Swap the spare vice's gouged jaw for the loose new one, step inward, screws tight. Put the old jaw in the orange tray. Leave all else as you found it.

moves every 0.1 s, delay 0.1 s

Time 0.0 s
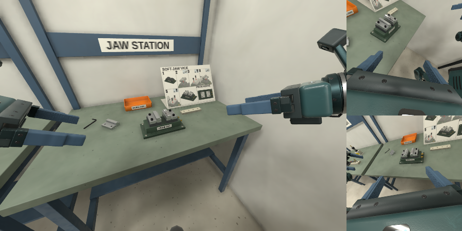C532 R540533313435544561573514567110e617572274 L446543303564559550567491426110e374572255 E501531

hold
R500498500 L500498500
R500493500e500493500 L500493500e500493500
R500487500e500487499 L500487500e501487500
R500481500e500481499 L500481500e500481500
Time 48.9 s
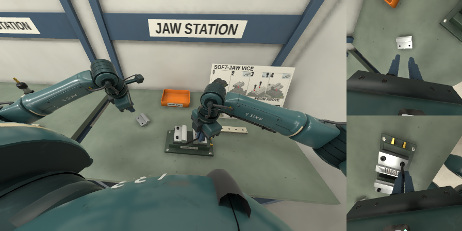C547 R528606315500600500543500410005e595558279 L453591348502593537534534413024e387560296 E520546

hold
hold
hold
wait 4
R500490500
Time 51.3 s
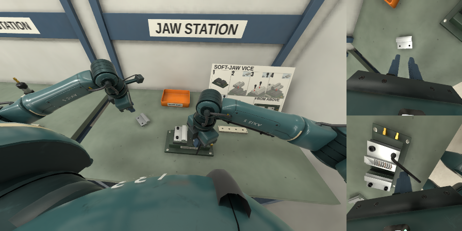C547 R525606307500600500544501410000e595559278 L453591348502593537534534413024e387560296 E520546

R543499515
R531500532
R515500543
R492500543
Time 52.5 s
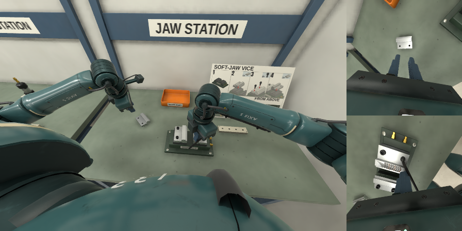C547 R527606311500600501544501410000e597558277 L453591348502593537534534413024e387560296 E520546

R542500504
R533500525
R516500538
R494499540
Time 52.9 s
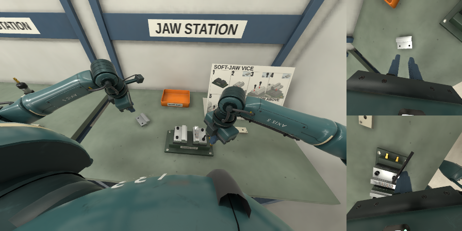C547 R541606313500600500544500410000e604557272 L453591348502593537534534413024e387560296 E520546

R475499534
R462499516
R458500496
R467500475
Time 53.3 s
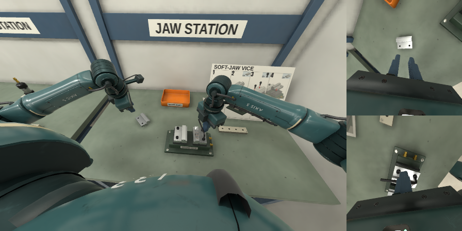C547 R530606326500600500544499410000e590556282 L453591348502593537534534413024e387560296 E520546

R483500461
R505500458
R525500466
R538500485
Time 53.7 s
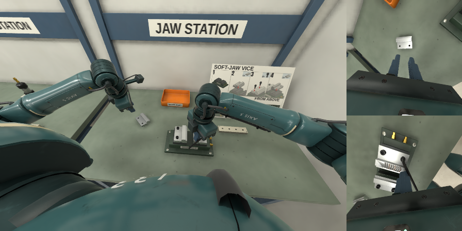C547 R527606310500600501544501410000e597558277 L453591348502593537534534413024e387560296 E520546

R542500505
R533500525
R517499538
R494499540
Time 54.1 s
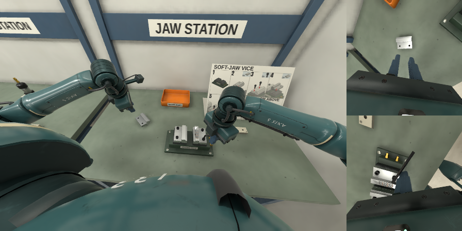C547 R541606315500600500544500410000e603557273 L453591348502593537534534413024e387560296 E520546

R475500534
R463500516
R458499496
R468499475
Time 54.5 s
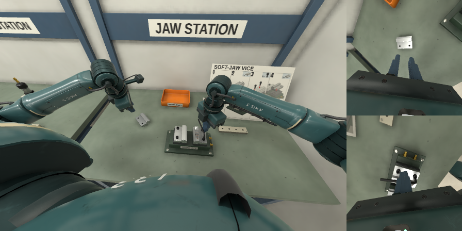C547 R530606325500600499544499410000e590556281 L453591348502593537534534413024e387560296 E520546

R482500461e505502497
R505500460
R525500467
R538500484
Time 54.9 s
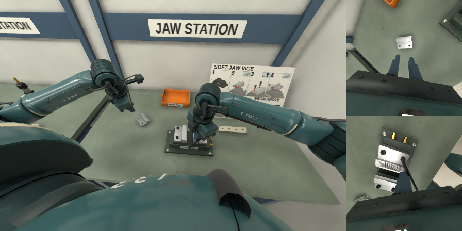C547 R527605311500600501544501410000e598557277 L453591348502593537534534413024e387560296 E520546

R541500504
R532500525
R518500539
R495499541
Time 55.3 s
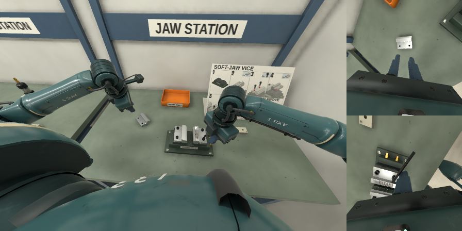C547 R542605315500600500544500410000e603556273 L453591348502593537534534413024e387560296 E520546

R475499533
R461500516
R458500496
R467500475
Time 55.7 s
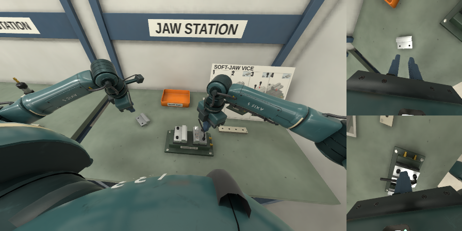C547 R530605325500600499544499410000e590555282 L453591348502593537534534413024e387560296 E520546

R482500461
R506500460
R525500466
R538500484
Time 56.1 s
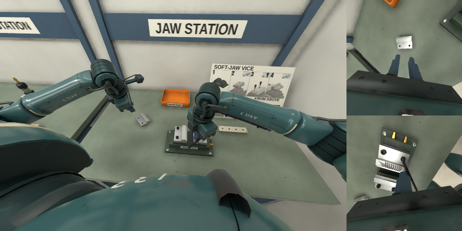C547 R525605312500600501544500410000e594557280 L453591348502593537534534413024e387560296 E520546

R541499504
R532499525
R518500539
R498500540
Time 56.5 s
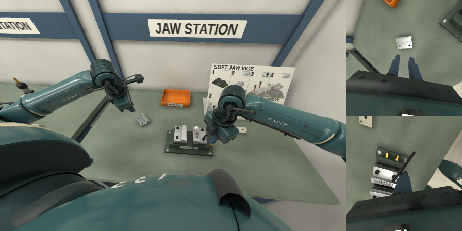C547 R541605315500600500544500410000e603556274 L453591348502593537534534413024e387560296 E520546

R481499532
R470499520
R468500508
R480500502
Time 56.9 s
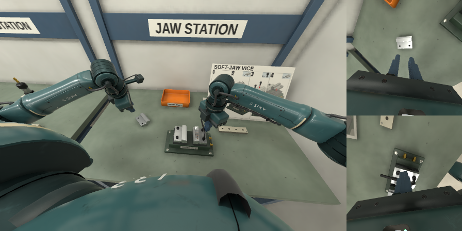C547 R533605327500600499544499410000e592555281 L453591348502593537534534413024e387560296 E520546

hold
hold
hold
R488500495
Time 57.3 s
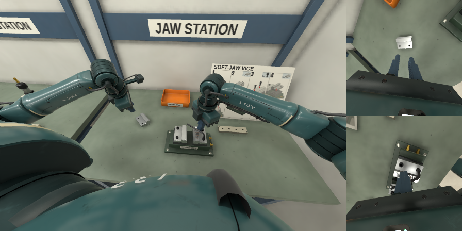C547 R530605327500600500544500410000e590555282 L453591348502593537534534413024e387560296 E520546

R477500489
R477500484
R483500482
R489500482
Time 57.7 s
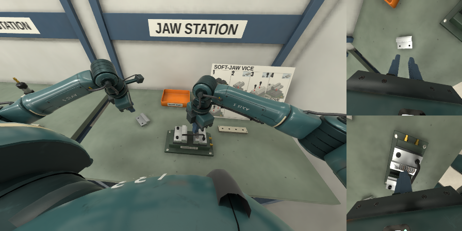C547 R522605322500600500543500410000e587556283 L453591348502593537534534413024e387560296 E520546

R493500483
R497501487
R499500491
R500497497
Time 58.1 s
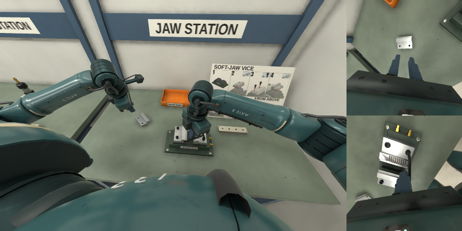C547 R519605316500600500544500410000e587557283 L453591348502593537534534413024e387560296 E520546

R500493502
R501488504
R504486503501500498520
R512489500503500494500
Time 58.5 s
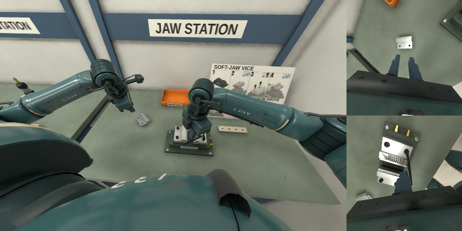C547 R520602316500600500544500410000e588555283 L453591348502593537534534413024e387560296 E520546

R518494497504500492500
R518499496503500492500e508489498
R513500497503500494500e506488499
R507500498e502492500
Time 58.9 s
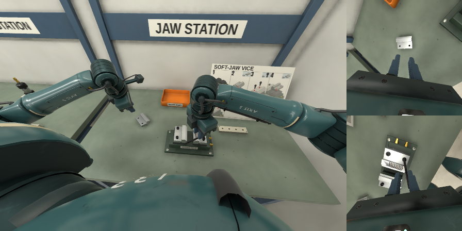C547 R526599315511599506544500410020e590550283 L453591348502593537534534413024e387560296 E520546

R502500499500500499500
hold
hold
hold
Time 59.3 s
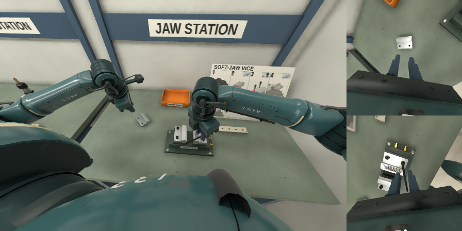C547 R528599314513599506544500410020e591549283 L453591348502593537534534413024e387560296 E520546

R500503501500502500500
R500505501500504500500
R500509501500504500500
R500511500500504500500
R500510500
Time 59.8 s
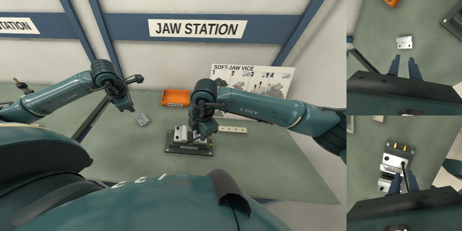C547 R528602315513599506539500408020e590551283 L453591348502593537534534413024e387560296 E520546

R500506500
R500503500
hold
hold
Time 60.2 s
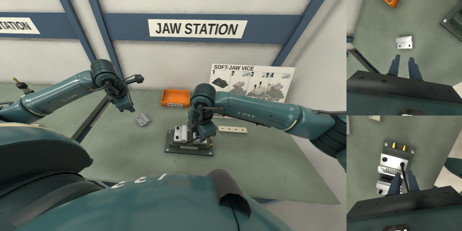C547 R528604315513599506538500407020e590552283 L453591348502593537534534413024e387560296 E520546

R500500500500500500480
hold
hold
hold
hold
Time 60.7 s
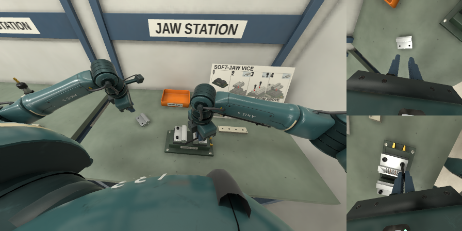C547 R528604315513599506538500407005e590552283 L453591348502593537534534413024e387560296 E520546

hold
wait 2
R500500500500500501500
R501500501499500502500
R501499501497500504500
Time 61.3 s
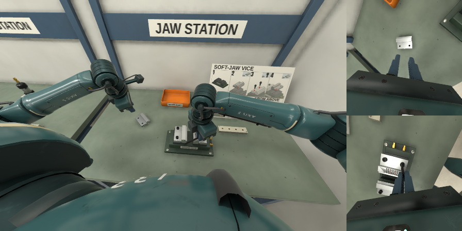C547 R528604315512599505538500407005e590552282 L453591348502593537534534413024e387560296 E520546

R502498501496500506500
R502497501496500507500
R502495501496500506500
R501492501497500504500
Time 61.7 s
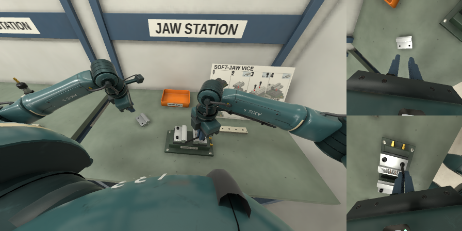C547 R528603315503600499538498407005e593553281 L453591348502593537534534413024e387560296 E520546

R501491502499500502500
R501489509500499501500
R502489516500497500500
R502491522500496500500
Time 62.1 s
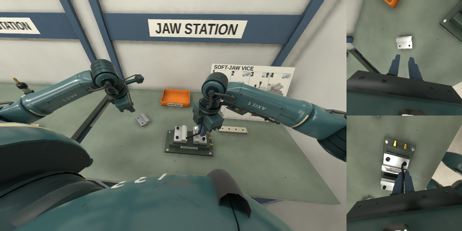C547 R529598319501600497540497408005e593551281 L453591348502593537534534413024e387560296 E520546

R503495525500496500500
R503498521500496500500
R501500513
R500500506501499500500
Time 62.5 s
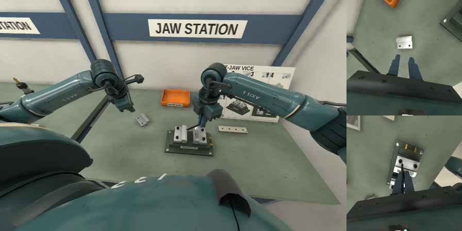C547 R530597327501600497544497410005e589549283 L453591348502593537534534413024e387560296 E520546

hold
hold
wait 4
R500503500
R500507500
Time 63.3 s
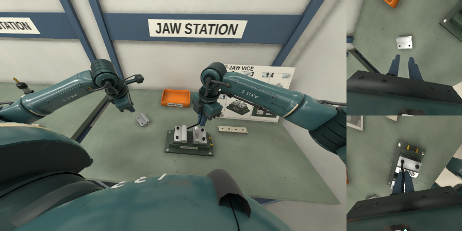C547 R530597328501600497545497411005e589549283 L453591348502593537534534413024e387560296 E520546

R500511499
R500513499500501500500
R500511500
R500508500
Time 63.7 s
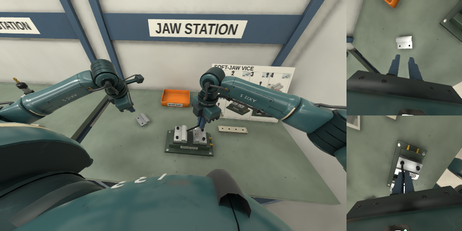C547 R530601328501600497544497410005e589551283 L453591348502593537534534413024e387560296 E520546

R499505500
R499503500
R501501499500501500500
hold
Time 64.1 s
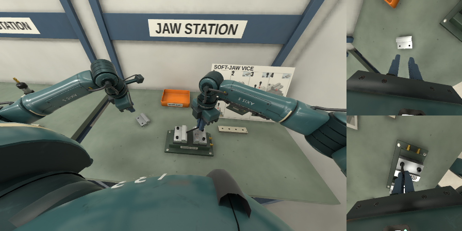C547 R529604328501600497544497410005e589552283 L453591348502593537534534413024e387560296 E520546

R501501501500499500500
R501502502500498500500
R499502502500500500500
R497502501500502500500
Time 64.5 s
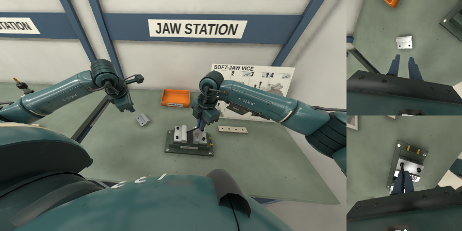C547 R530604328501600497545497411005e589552283 L453591348502593537534534413024e387560296 E520546

R497502499500500500500
R499502497500498500500
R501500498500500501500
R502500499499502501500
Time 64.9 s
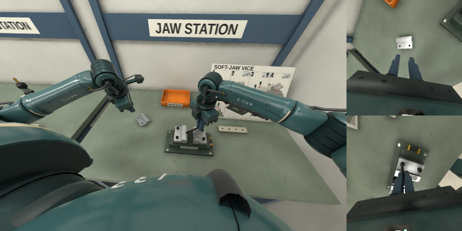C547 R529604328501600498545498411005e589553283 L453591348502593537534534413024e387560296 E520546

R502501500499500500500
R501502500499498499500
hold
R500502500500501500500
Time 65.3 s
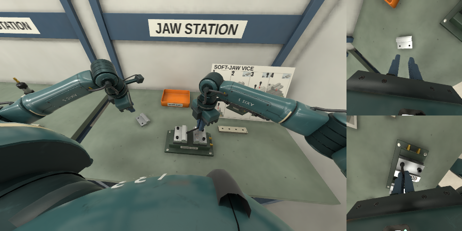C547 R529605328501600497545497411005e589553283 L453591348502593537534534413024e387560296 E520546

hold
hold
R501501500500500500514
R501501500500500500513
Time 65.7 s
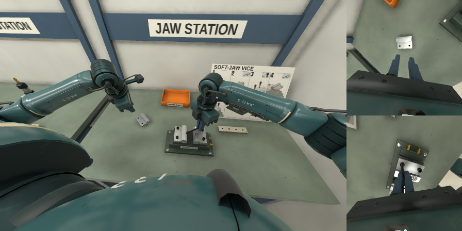C547 R529605328500600497544497410005e589553283 L453591348502593537534534413024e387560296 E520546

hold
hold
hold
hold
hold
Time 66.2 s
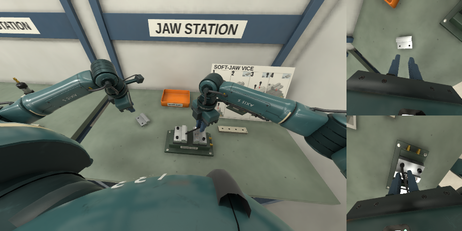C547 R530605328500600497544497410018e589553283 L453591348502593537534534413024e387560296 E520546

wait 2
R499492499
R497484499
R494483499
R490488500
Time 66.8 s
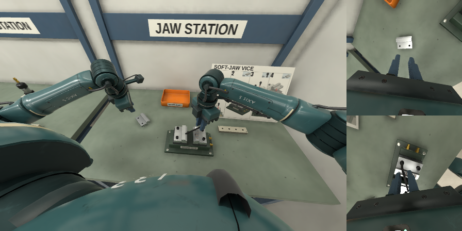C547 R529601327500600498544498410018e589552283 L453591348502593537534534413024e387560296 E520546

R481495505501500500500
R474501509503500500482
R479508508
R491512505
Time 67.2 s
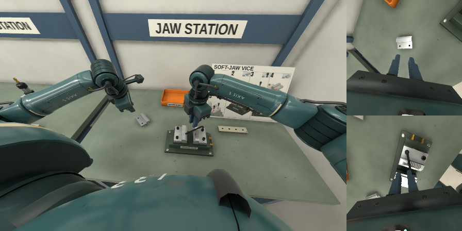C547 R520600330501600500544500410007e581550286 L453591348502593537534534413024e387560296 E520546

R498515502
R500516499
R502511491
R505504483
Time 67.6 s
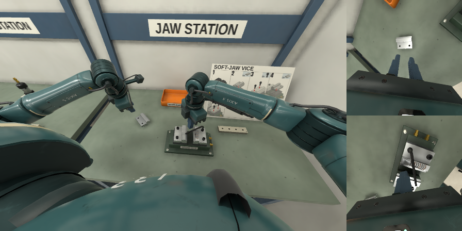C547 R519606330501600500544500410000e581553286 L453591348502593537534534413024e387560296 E520546

R510501478
R516500477
R525501479
R534500485
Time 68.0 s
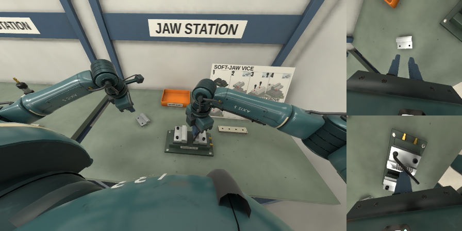C547 R526606320500600501544500410000e592554281 L453591348502593537534534413024e387560296 E520546

R541499500
R543499516
R531500532
R514500542
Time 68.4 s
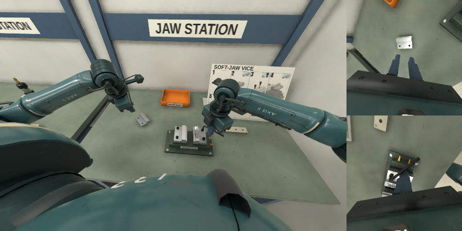C547 R541606323500600500544500410000e600554276 L453591348502593537534534413024e387560296 E520546

R492500542
R474500533
R462499515
R458499496
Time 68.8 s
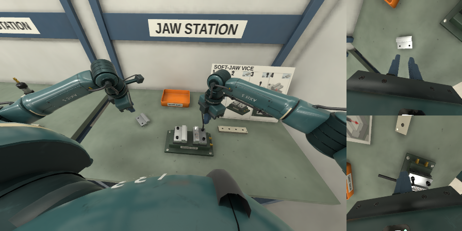C547 R536606339500600499544499410000e590552283 L453591348502593537534534413024e387560296 E520546

R468499475
R482500461
R506500460
R525500467
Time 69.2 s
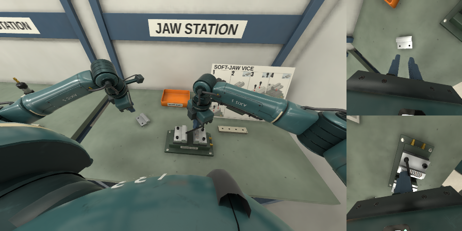C547 R527606325501600501544500410000e589554283 L453591348502593537534534413024e387560296 E520546

R538500484
R541500504
R533500525
R518500539
